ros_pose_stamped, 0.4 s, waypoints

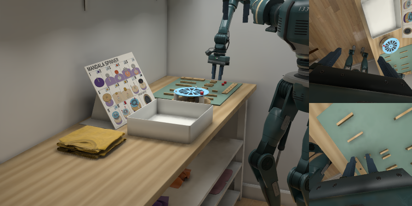R 197 -433 100, 13 4 -99, 31 -95 1, 31. L 507 51 478, 0 0 -100, 0 -100 0, 110. Base. Camera 1766 1499 668, -50 -82 -28, -86 52 0
right_pose: {position: {x: 0.1967, y: -0.4330, z: 0.1000}, orientation: {x: -0.985, y: -0.156, z: -0.067, w: 0.007}}
right_gripper: {position: 0.0309}
left_pose: {position: {x: 0.5066, y: 0.0510, z: 0.4776}, orientation: {x: 1.000, y: 0.000, z: 0.000, w: 0.001}}
left_gripper: {position: 0.1100}
base: {forward: 0.0000, left: 0.0000, turn_left: 0.000}

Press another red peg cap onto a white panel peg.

right_pose: {position: {x: 0.0710, y: -0.5377, z: 0.0760}, orientation: {x: -0.975, y: -0.200, z: -0.097, w: 0.013}}
left_pose: {position: {x: 0.5068, y: 0.0509, z: 0.4773}, orientation: {x: 1.000, y: 0.000, z: 0.000, w: 0.000}}
base: {forward: -0.0001, left: 0.0001, turn_left: 0.000}
